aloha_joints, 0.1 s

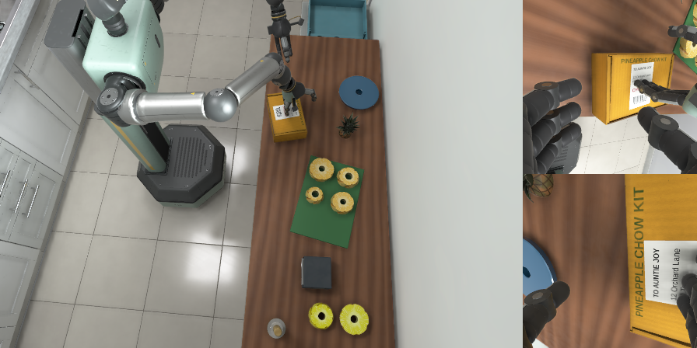R joints 104 9 -115 78 -56 -5 -31, 696 -6 113, 45 9 -89, -87 -17 -46, 101, tips 0 -46 145, 23 80 143, 0 72 146, -23 70 147. L joints 102 52 -97 99 -57 17 -116, 615 164 199, 24 -52 -82, 11 -82 56, 51, tips 0 34 145, 23 -33 147, 0 -34 147, -23 -34 147. Torso joints 678. Base. Camera 575 -806 1333, -3 36 -93, 100 5 -1
[1.775, 0.913, -1.690, 1.727, -0.990, 0.290, -2.019, 0.40, 0.000, 0.034, 0.145, 0.023, -0.033, 0.147, 0.000, -0.034, 0.147, -0.023, -0.034, 0.147, 1.820, 0.165, -2.009, 1.368, -0.976, -0.085, -0.533, 0.80, 0.000, -0.046, 0.145, 0.023, 0.080, 0.143, 0.000, 0.072, 0.146, -0.023, 0.070, 0.147, 0.678, 0.000, 0.000, 0.000]

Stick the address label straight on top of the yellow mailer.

[1.775, 0.911, -1.690, 1.724, -0.991, 0.292, -2.019, 0.40, 0.000, 0.035, 0.145, 0.023, -0.034, 0.147, 0.000, -0.033, 0.147, -0.023, -0.033, 0.147, 1.794, 0.138, -2.021, 1.283, -0.930, -0.086, -0.581, 0.80, 0.000, -0.045, 0.145, 0.023, 0.072, 0.146, 0.000, 0.071, 0.146, -0.023, 0.071, 0.147, 0.678, 0.000, 0.000, 0.000]
